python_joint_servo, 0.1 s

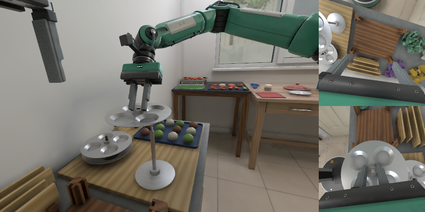R joints 115 32 -120 95 -42 48 -51, 614 -49 1043, -2 57 -82, 100 3 0, 25. L joints 113 36 -97 85 -72 99 -131, 639 205 1152, 0 0 -100, 0 100 0, 110. Torso joints 612. Base. Camera 449 302 1164, 27 -91 -31, -96 -27 -5
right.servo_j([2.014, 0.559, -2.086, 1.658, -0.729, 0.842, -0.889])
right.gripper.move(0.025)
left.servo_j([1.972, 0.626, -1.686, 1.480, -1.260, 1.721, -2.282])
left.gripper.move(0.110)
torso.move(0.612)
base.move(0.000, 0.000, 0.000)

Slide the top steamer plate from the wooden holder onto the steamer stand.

right.servo_j([2.044, 0.567, -2.103, 1.759, -0.738, 0.796, -0.849])
right.gripper.move(0.000)
left.servo_j([1.971, 0.626, -1.686, 1.478, -1.261, 1.720, -2.283])
